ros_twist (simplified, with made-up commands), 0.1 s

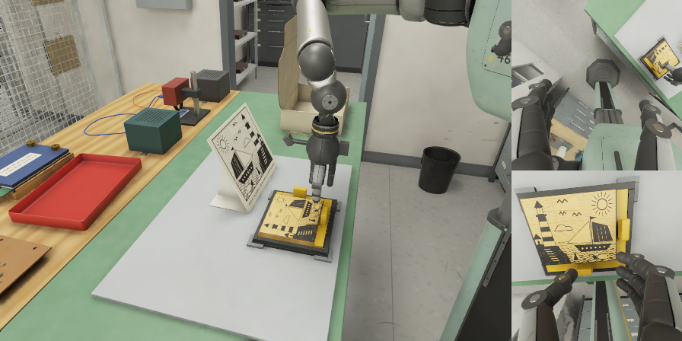R 301 -302 108, 1 0 -100, -63 -77 -1, 58, tips 0 -39 145, 23 37 146, 0 37 147, -23 38 146. L 312 127 522, 0 0 -100, 0 -100 0, 126, tips 0 76 145, 23 -74 147, 0 -74 147, -23 -74 147. Base. Camera 728 335 611, -32 -79 -52, -92 38 -1

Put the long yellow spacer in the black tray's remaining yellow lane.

right_twist: {linear: {x: -0.002, y: -0.215, z: 0.108}, angular: {x: 0.00, y: 0.00, z: 0.00}}
right_gripper: {position: 0.060}
right_thumb: {thumb_x: 0.000, thumb_y: 0.000, thumb_z: 0.000}
right_index: {index_x: 0.000, index_y: 0.000, index_z: 0.000}
right_middle: {middle_x: 0.000, middle_y: 0.000, middle_z: 0.000}
right_ring: {ring_x: 0.000, ring_y: 0.000, ring_z: 0.000}
left_twist: {linear: {x: -0.003, y: -0.004, z: 0.001}, angular: {x: 0.00, y: 0.00, z: 0.00}}
left_gripper: {position: 0.126}
left_thumb: {thumb_x: 0.000, thumb_y: 0.000, thumb_z: 0.000}
left_index: {index_x: 0.000, index_y: 0.000, index_z: 0.000}
left_middle: {middle_x: 0.000, middle_y: 0.000, middle_z: 0.000}
left_ring: {ring_x: 0.000, ring_y: 0.000, ring_z: 0.000}
cmd_vel: {linear: {x: 0.000, y: 0.000}, angular: {z: 0.00}}
